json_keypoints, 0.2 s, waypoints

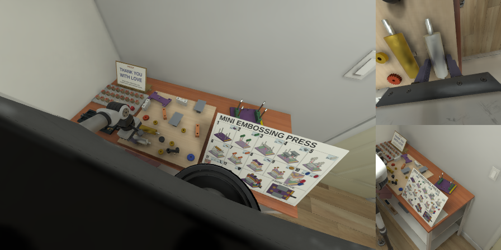R 435 402 32, -1 0 -100, -100 -2 1, 39. Base. Head 22 56. Camera 236 27 641, 52 21 -83, 37 -93 0
{"arm": {"points": [436.1, 403.0, 151.9, 465.0, 403.0, 31.7, 405.6, 401.9, 32.1]}, "base": [0.0, 0.0, 0.000], "head": [0.383, 0.978]}

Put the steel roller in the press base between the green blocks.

{"arm": {"points": [436.0, 402.9, 152.0, 454.8, 402.8, 31.9, 415.9, 402.1, 32.1]}, "base": [0.1, -0.1, -0.001]}
